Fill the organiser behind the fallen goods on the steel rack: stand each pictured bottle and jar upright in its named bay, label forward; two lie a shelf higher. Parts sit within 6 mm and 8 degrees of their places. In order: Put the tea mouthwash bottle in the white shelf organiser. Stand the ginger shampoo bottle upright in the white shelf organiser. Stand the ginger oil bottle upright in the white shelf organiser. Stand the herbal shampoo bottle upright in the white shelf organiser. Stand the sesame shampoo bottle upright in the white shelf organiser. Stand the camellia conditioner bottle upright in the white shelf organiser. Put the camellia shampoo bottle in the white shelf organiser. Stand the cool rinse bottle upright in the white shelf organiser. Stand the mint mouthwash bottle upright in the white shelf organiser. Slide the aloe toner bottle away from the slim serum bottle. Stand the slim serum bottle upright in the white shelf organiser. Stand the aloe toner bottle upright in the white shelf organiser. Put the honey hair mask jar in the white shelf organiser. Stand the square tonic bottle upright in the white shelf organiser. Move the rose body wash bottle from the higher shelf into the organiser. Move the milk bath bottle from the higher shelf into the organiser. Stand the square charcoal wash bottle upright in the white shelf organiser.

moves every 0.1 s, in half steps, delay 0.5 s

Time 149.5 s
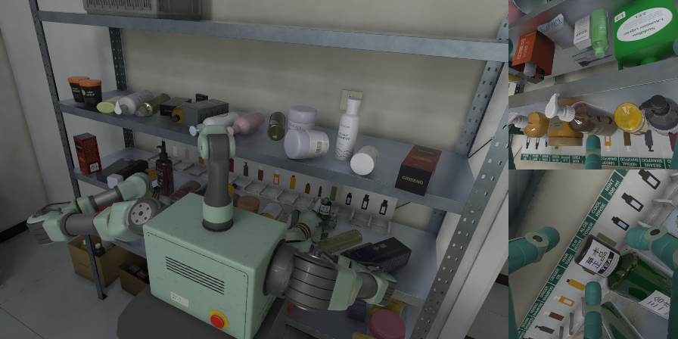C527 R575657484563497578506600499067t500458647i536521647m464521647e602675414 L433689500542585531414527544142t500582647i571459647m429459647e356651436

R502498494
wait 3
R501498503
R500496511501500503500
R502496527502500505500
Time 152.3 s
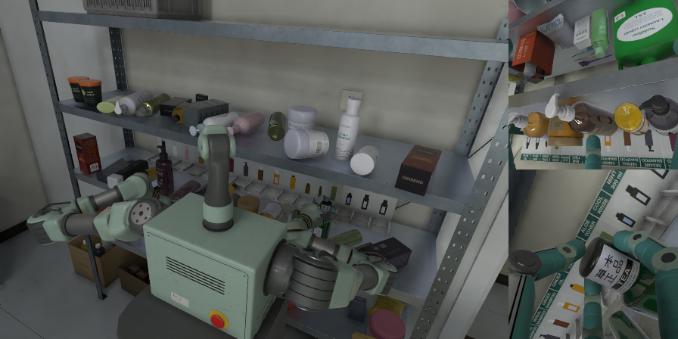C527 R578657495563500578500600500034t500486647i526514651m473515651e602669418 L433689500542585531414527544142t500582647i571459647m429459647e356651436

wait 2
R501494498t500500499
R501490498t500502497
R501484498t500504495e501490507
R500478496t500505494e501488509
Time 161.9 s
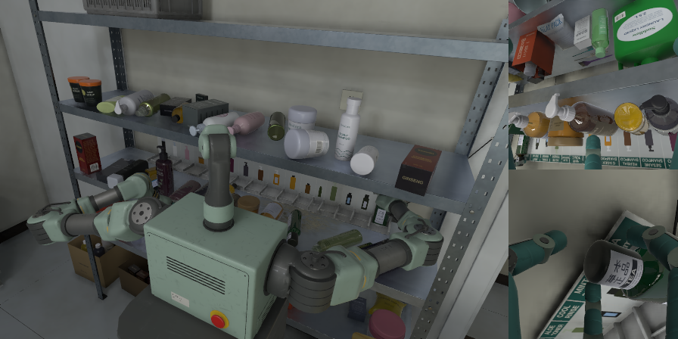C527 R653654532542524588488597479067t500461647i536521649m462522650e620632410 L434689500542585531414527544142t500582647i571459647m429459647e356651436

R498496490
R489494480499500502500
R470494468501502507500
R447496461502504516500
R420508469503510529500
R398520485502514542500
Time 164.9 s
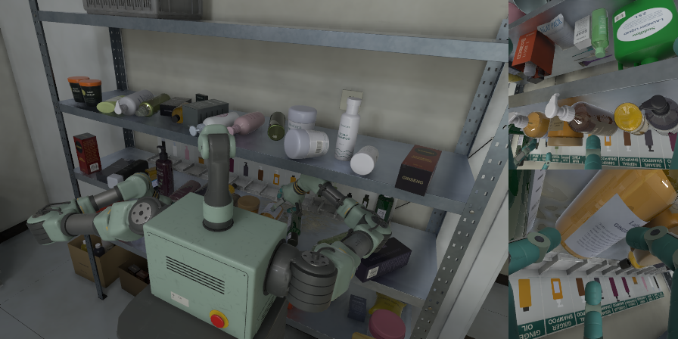C527 R537676520462581545415450518066t500459647i536521647m465520647e598644435 L433689500542585531414527544142t500582647i571459647m429459647e356651436

hold
hold
R502498496
hold
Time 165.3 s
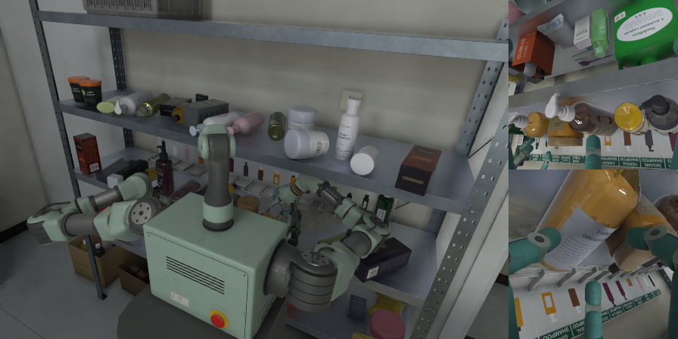C527 R533677517455580540420444522066t500459647i536521647m465520647e597645436 L434689500542585531414527544142t500582647i571459647m429459647e356651436

R503498497
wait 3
R493500495496502500500t500496500i503502500m497502500
R485506494490504498500t500488500i510506500m489506500
R474516494482506492500t500480500i517510500m483510500
R468524493477508488500t500478500i520511500m480512500
R474524494479508487500
R483518495488506488500
hold
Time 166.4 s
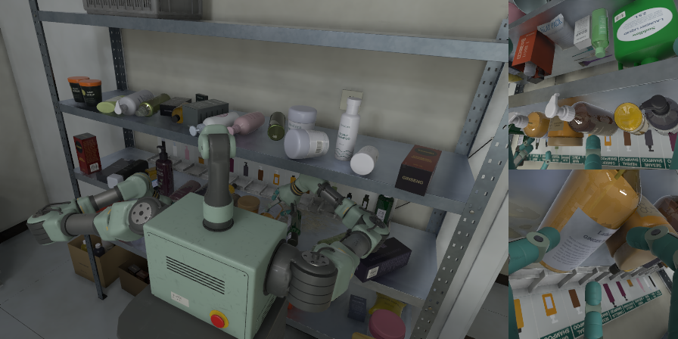C527 R532677517456581538420445524074t500455647i539523647m461522647e596644437 L434689500542585531414527544142t500582647i571459647m429459647e356651436

R500502496
hold
hold
hold
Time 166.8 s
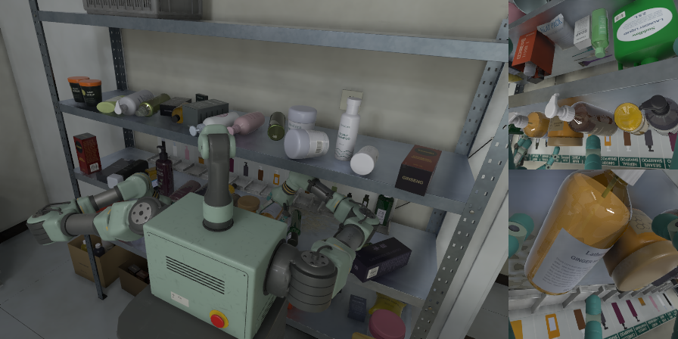C527 R527682516462588530418453533116t500434647i557533647m443533647e591641441 L433689500542585531414527544142t500582647i571459647m429459647e356651436

R498500499498500495500
R496504500496500490500
R490516504493502480500
R485528509495506470500
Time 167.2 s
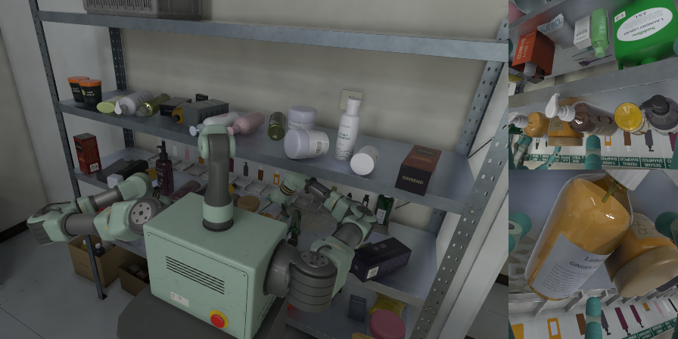C527 R527683516465589530417456534118t500433647i558533647m442534647e590640443 L434689500542585531414527544142t500582647i571459647m429459647e356651436

R483534515502510460500
R485534520508512456500
R492532520511512459500
R497528518510510465500
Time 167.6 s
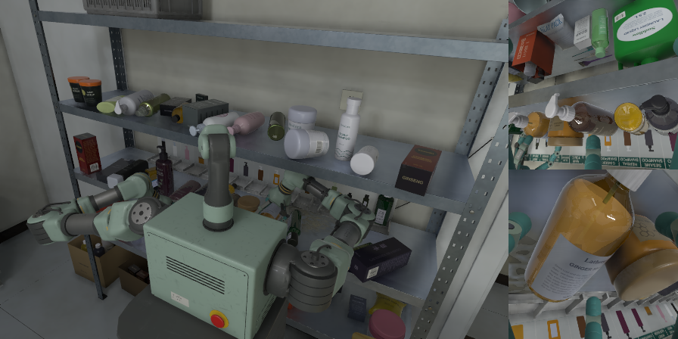C527 R527683517468591528415459535119t500433647i558533647m442534647e588639444 L433689500542585531414527544142t500582647i571459647m429459647e356651436

R501520513507506477500
R503512508505504487500
hold
hold
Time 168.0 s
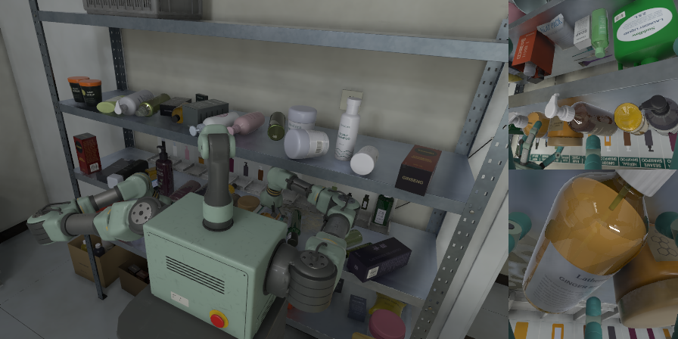C527 R525690520492595530410480540119t500433647i558534647m442534647e579635450 L433689500542585531414527544142t500582647i571459647m429459647e356651436

hold
hold
Rt500510500i494497500m506496500
Rt500514500i491495500m509494500
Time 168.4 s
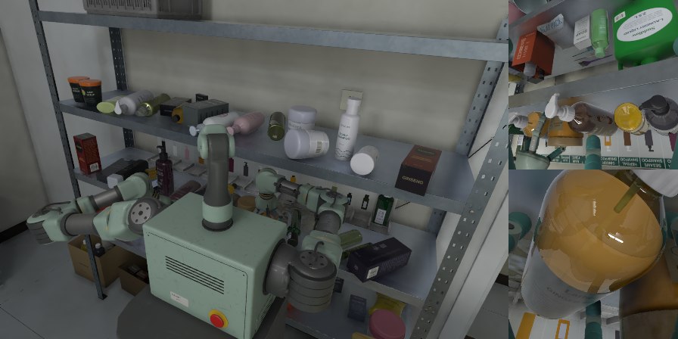C527 R525694523507594534410491543119t500433647i558534647m442534647e571635453 L433689500542585531414527544142t500582647i571459647m429459647e356651436

Ri491495500m509495500
Rt500503500i491495500m499501500
Rt500492500i490495500
Ri490494500
Ri490494500
Rt500509500i494496499m508494500
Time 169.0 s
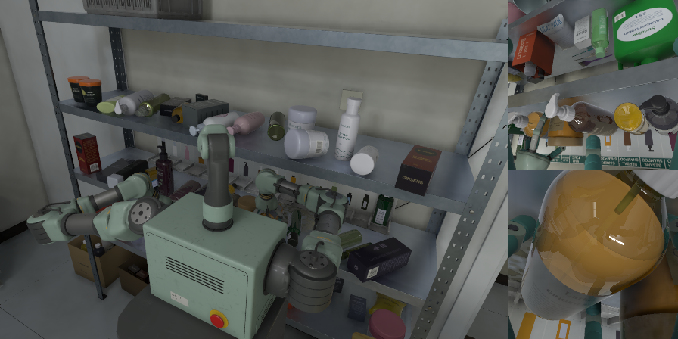C527 R525694523507594534410491543106t500441647i554531647m446531647e571635453 L433689500542585531414527544142t500582647i571459647m429459647e356651436

Rt500525498i480488494m526484498
Rt500540493i465480485m543474489
Rt500539491i463477482m540476487
Rt500544489i467474482m531476487
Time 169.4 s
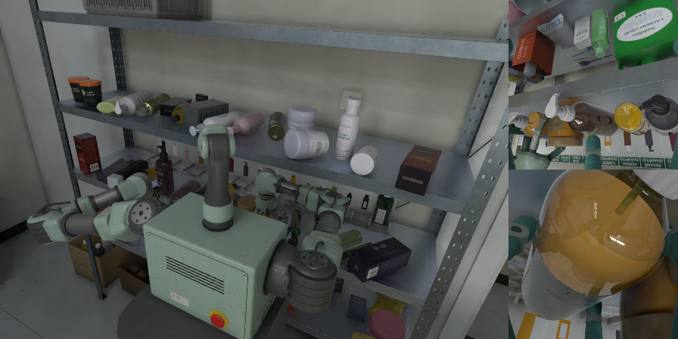C527 R525694523507594534410491543101t500437647i543525647m446532647e571635453 L433689500542585531414527544142t500582647i571459647m429459647e356651436

Rt500544488i475472484m519477490
R500492496t500541490i479470485m515476492
Ri480470485
hold
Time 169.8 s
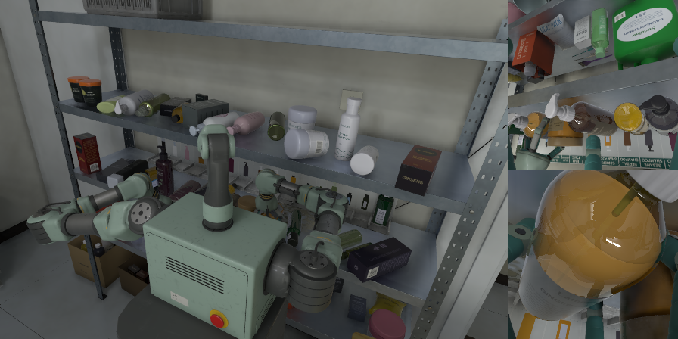C527 R525695523507594534410491543072t500444647i527522644m467525646e571635453 L434689500542585531414527544142t500582647i571459647m429459647e356651436

Ri481469485m514476492
hold
Ri482468485m512476493
Ri483467485
R500490496m511476493
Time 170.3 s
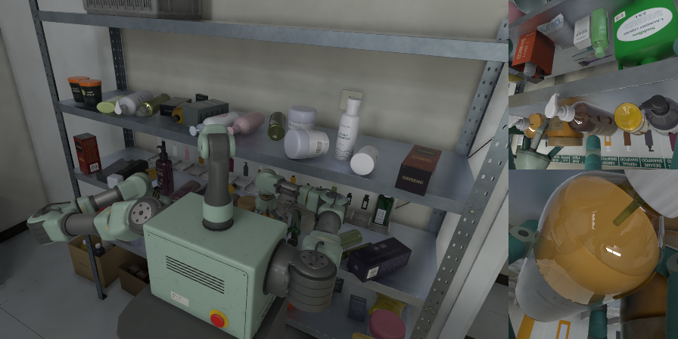C527 R525695523507594534410491543066t500445646i522522644m472524645e571635453 L433689500542585531414527544142t500582647i571459647m429459647e356651436

Ri484467485m509476494
hold
Ri484466485m507476494
R502492494
Ri485465485m506476495
hold
R500490496i486466486m505475495
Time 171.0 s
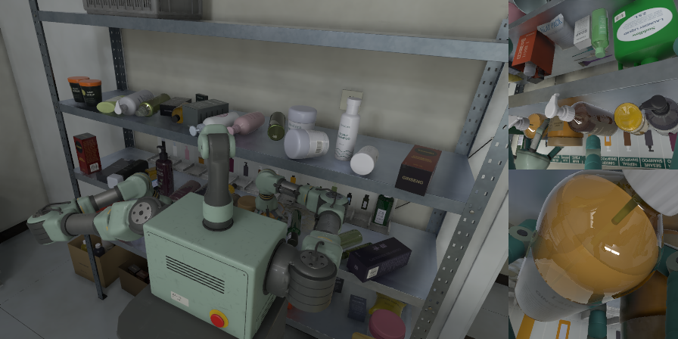C527 R525694523507594534410491543066t500444646i523521644m472523645e571635453 L433689500542585531414527544142t500582647i571459647m429459647e356651436

R500486496
R504482491502498501500i485467486m504475494
R509480484505498504500m503474494
R514476478508498506500
R513476475510496506500
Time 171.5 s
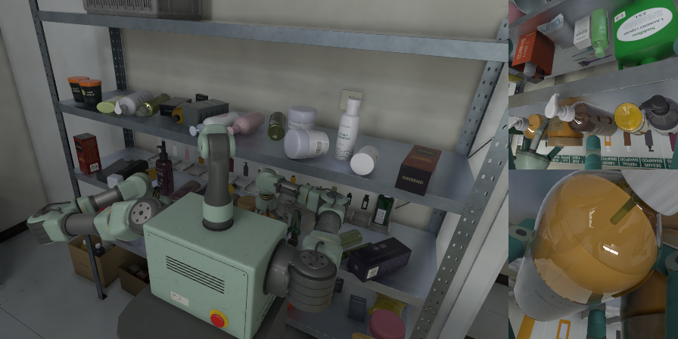C527 R525694523506594534410491543066t500443646i523520644m472522645e571635453 L433689500542585531414527544142t500582647i571459647m429459647e356651436

R510478472510494506500i487469486m503474494
R508480471510494506500
R504482476508496506500
R501484481505496504500
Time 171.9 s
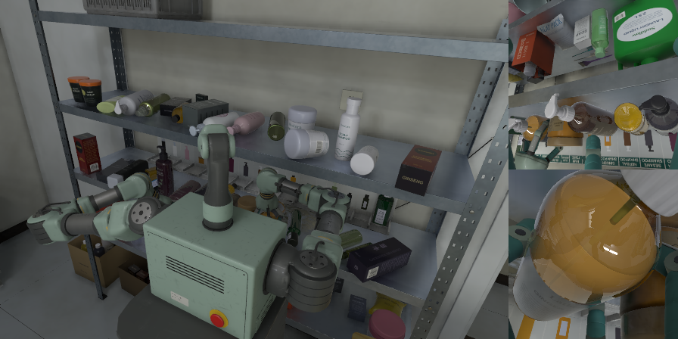C527 R525693522505593535410489542066t500442646i522519644m471521645e573634452 L433689500542585531414527544142t500582647i571459647m429459647e356651436

hold
R501492492m502474494
hold
hold
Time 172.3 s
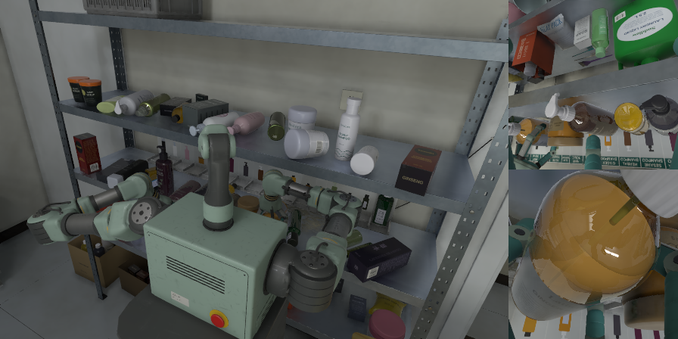C527 R527690518500591541409482539066t500442646i522519644m470520645e581634449 L434689500542585531414527544142t500582647i571459647m429459647e356651436

hold
hold
hold
R502496496
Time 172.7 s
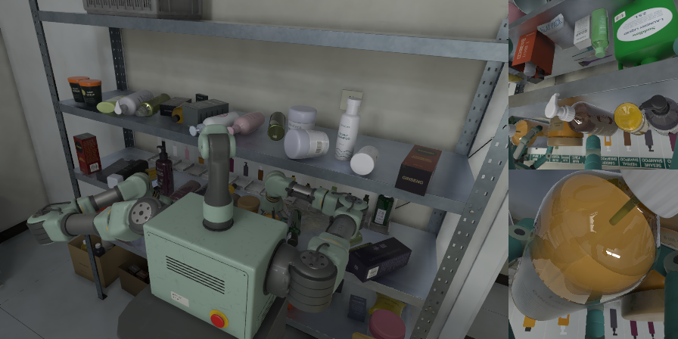C527 R527688517497590543409480537066t500442646i522519644m470520646e584635447 L433689500542585531414527544142t500582647i571459647m429459647e356651436

hold
hold
R500494496503500499500
R500494496i486469486m501474494
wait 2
R501492487500498500500
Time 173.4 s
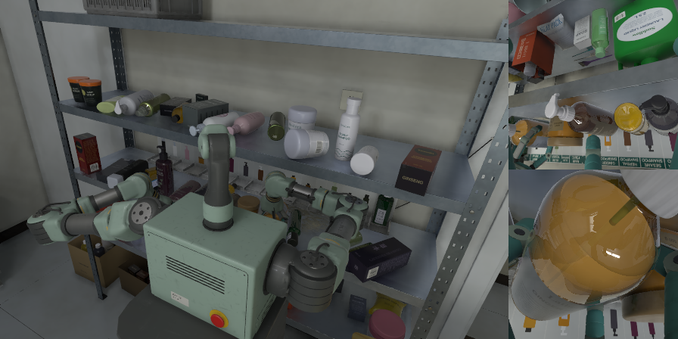C527 R527689517497590543409480537066t500442646i522519644m470520646e584635447 L433689500542585531414527544142t500582647i571459647m429459647e356651436

R499488476502492501500
R496482448504482502500
R491476423507470503500
R495468398508460501500
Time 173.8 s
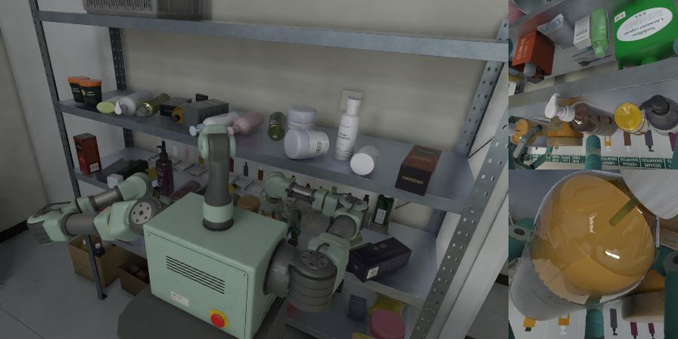C527 R527689517497590544409480537066t500441646i521519644m469520646e584635447 L433689500542585531414527544142t500582647i571459647m429459647e356651436

R498462384508452501500
R505454379508446497500
R510448378507440494500
R516442383504438491500e567476437
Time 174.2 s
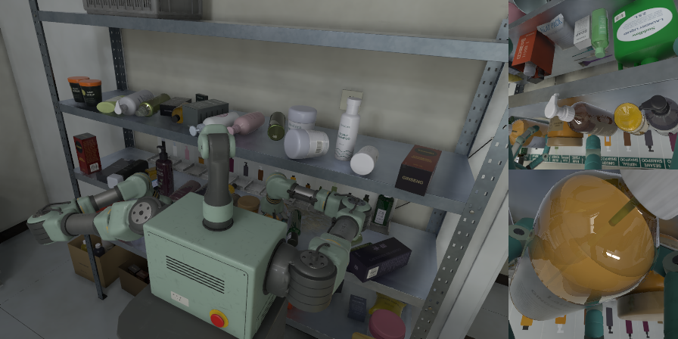C527 R527688513495589545408479532066t500441646i521519644m469519646e587635445 L433689500542585531414527544142t500582647i571459647m429459647e356651436

R522438386503434488500e561470437
R528432390502432484500e553456440
R533428395503430482500e550444437
R536424398504430480500i486469486m501476494
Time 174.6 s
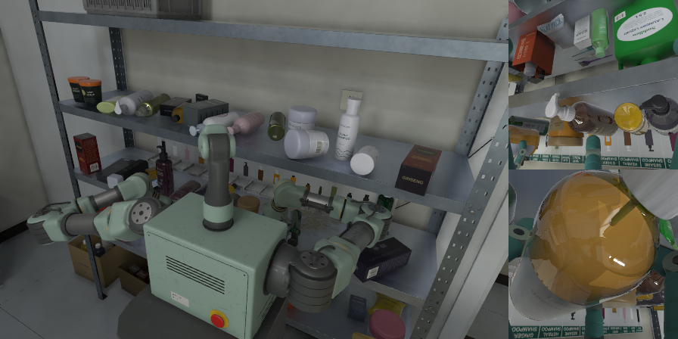C527 R526683494481587546403477504066t500441646i521519644m469519646e600634436 L434689500542585531414527544142t500582647i571459647m429459647e356651436

R539420401505428478500
R544422406505428478500
R547424409505428478500
R547428413506430481500
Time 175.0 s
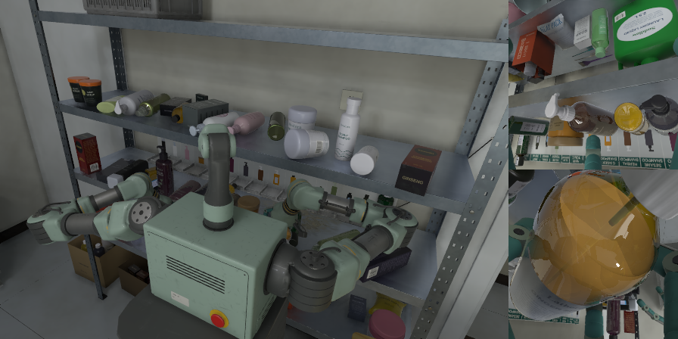C527 R530671472469588537409485461066t500441646i521519644m469519646e613627421 L434689500543585531414527544142t500582647i571459647m429459647e356651436

R547434420506434481500
R537448437506448485500
R527462457505466489500
R514478478502482494500
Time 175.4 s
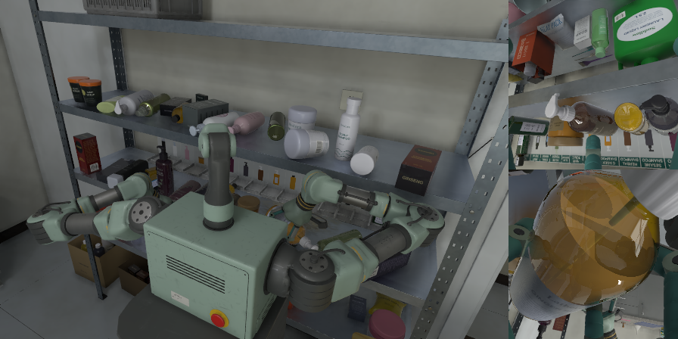C527 R536660456467590527430496429066t500441646i521519644m469519645e618618413 L434689500542585531414527544142t500582647i571459647m429459647e356651436

hold
hold
hold
hold
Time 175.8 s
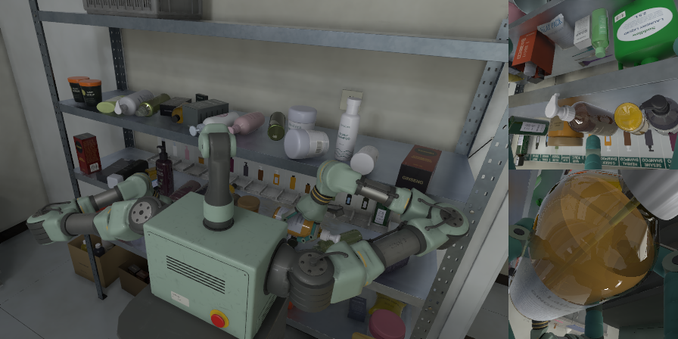C527 R544649442469593518463505407066t500441646i521519644m469519645e623611401 L434689500542585531414527544142t500582647i571459647m429459647e356651436

hold
B501504500
B502512500
R498494499 B503522500
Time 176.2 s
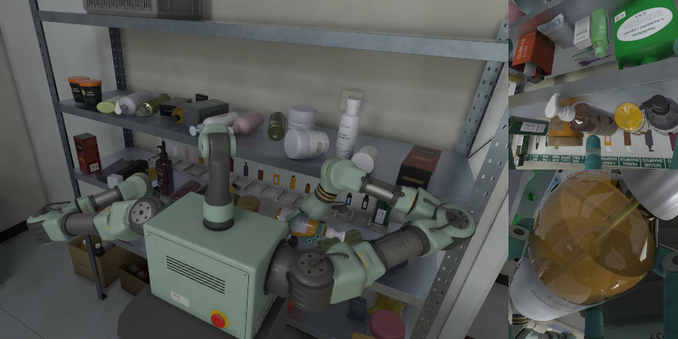C527 R545647439470594516470507405066t500441646i521519644m469519645e623610399 L434689500542585531414527544142t500582647i571459647m429459647e356651436

B504532500
B505541500
B506548500
B507554500
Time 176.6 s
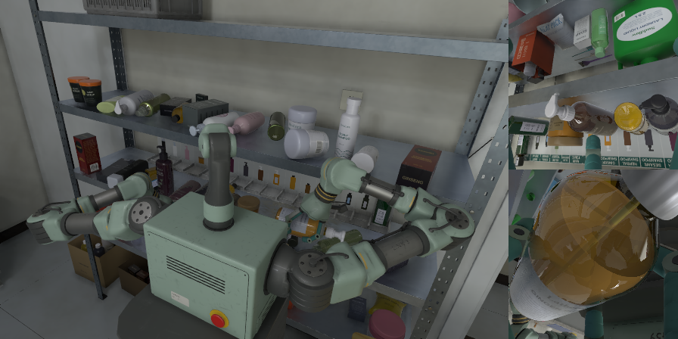C527 R545647440469594516470507405066t500441646i521519644m469519645e623609400 L433689500542585531414526544142t500582647i571459647m429459647e356651436

B507558500
B507559500
B508559500
B508558500
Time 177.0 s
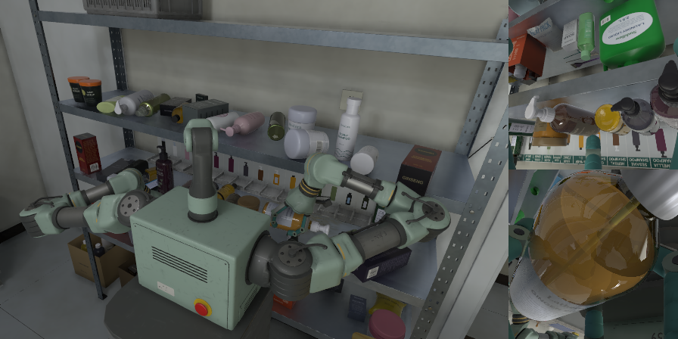C527 R532647448469594516470507405066t500441646i521519644m469519645e612609407 L421689508542585531414526544142t500582647i571459647m429459647e345651443

B507555500
B506550500
B505544500
B505536500
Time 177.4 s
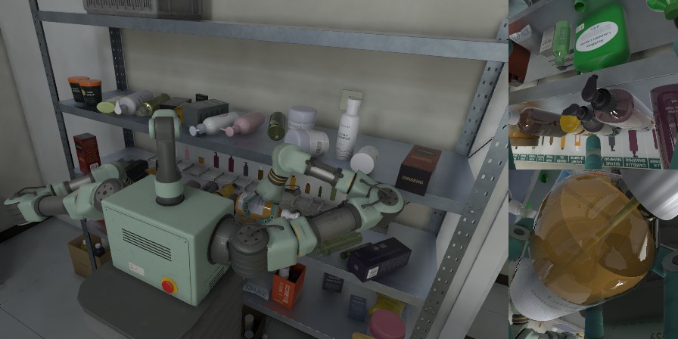C527 R511647462470594516470507405066t500441646i521519644m469519645e592609420 L399689523542585531414527544142t500582647i571459647m429459647e324651457

B504526500
B502516500
hold
hold
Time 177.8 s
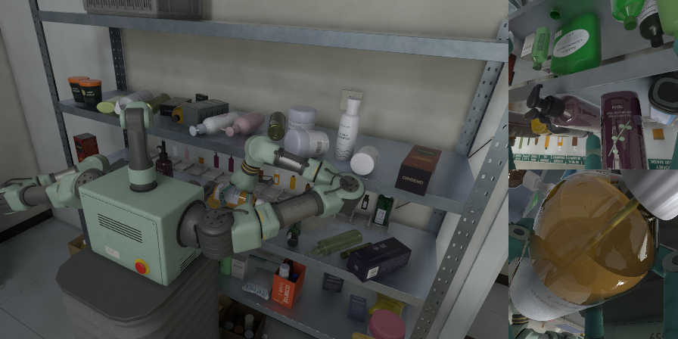C527 R491647476470594516470506405066t500441646i521519644m469519645e572609433 L379689536543585531414527544142t500582647i571459647m429459647e304651470

hold
hold
hold
hold
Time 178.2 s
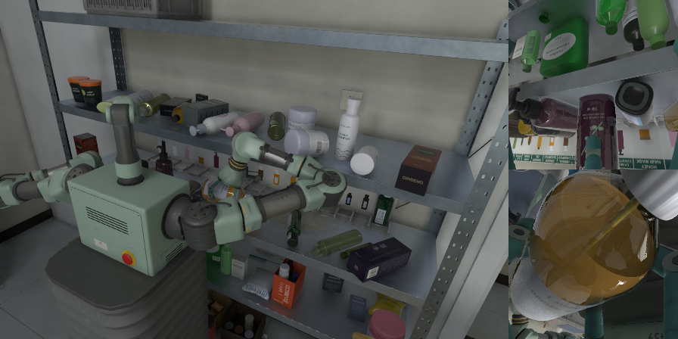C527 R483647481470594516470506405066t500441646i520519644m469519645e562610439 L371689541543585531415527544142t500582647i571459647m429459647e294650478

hold
hold
hold
hold
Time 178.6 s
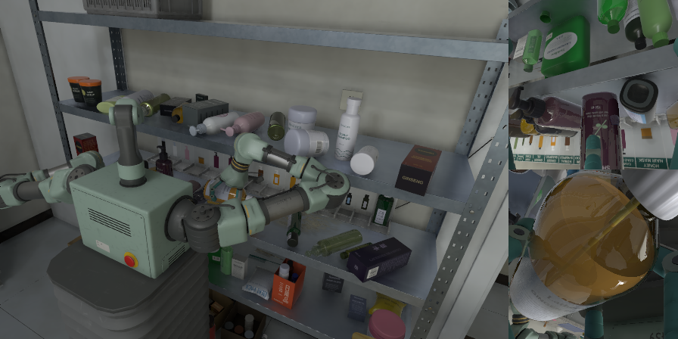C527 R484647480469594516470507405066t500441646i520519644m469519645e562610440 L372689540542585531414526545142t500582647i571459647m429459647e294651477

R507500505505496498500
R512506518510492491500
R526520541522484483500
R539530562532476474500
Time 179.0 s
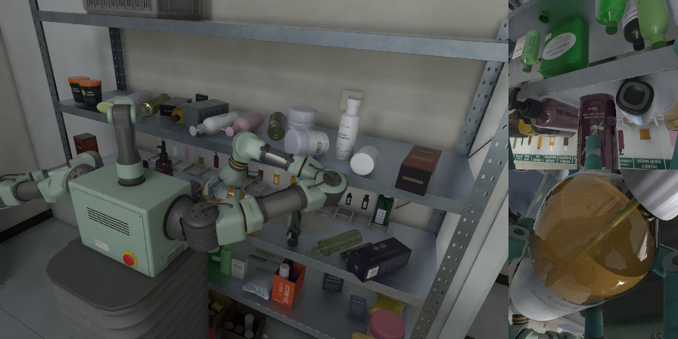C527 R483647481470594516470507405066t500441646i520519644m469519645e561609440 L371689541543585531414527544142t500582647i571459647m429459647e294651477

R551536580540470467500
R556534589547468461500
R557528593549468455500
R553520591552468453500
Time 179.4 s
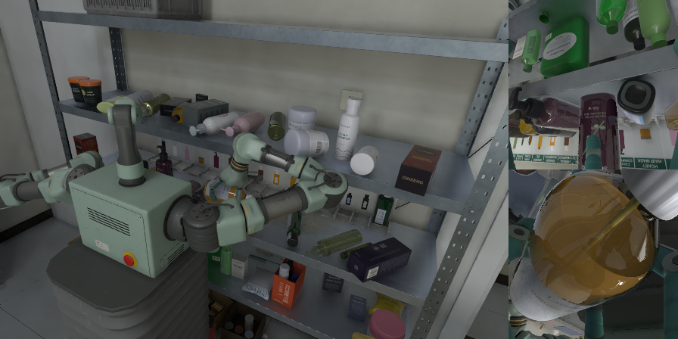C527 R485649483472594518474511404066t500441646i520519644m469519645e561610441 L372689541542585531414527544142t500582647i571459647m429459647e294651477

R547510589551470450500
R544502588552472448500
R541494589551476445500
R539490588549480445500e478584521
